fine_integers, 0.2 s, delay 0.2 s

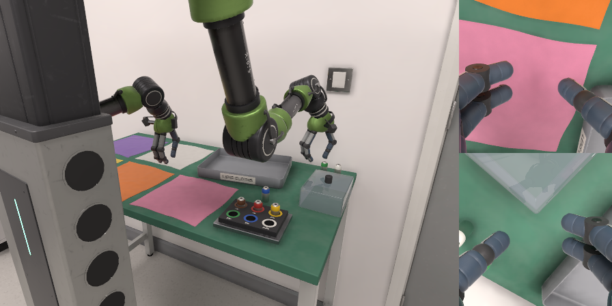R 612 -256 110, -1 0 -100, -78 63 1, 45, tips 0 -32 145, 12 30 147, -12 31 146. L 321 160 111, 0 0 -100, 98 17 0, 39, tips 0 29 145, 12 -27 146, -12 -28 146. Base. Camera -339 -539 469, 78 53 -35, 56 -83 0
61201,-25570,11013,13582,-28279,-103,4519,0,-3166,14536,1152,3048,14694,-1152,3079,14630,32069,15956,11086,20193,24054,-75,3913,0,2862,14513,1152,-2750,14639,-1151,-2772,14647,0,0,0

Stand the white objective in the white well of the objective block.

68352,-29086,10095,13418,-28419,-25,4531,0,-3179,14535,1151,3057,14688,-1152,3091,14625,32069,15955,11080,20195,24056,-78,3975,0,2913,14505,1151,-2761,14633,-1152,-2814,14638,1,4,0
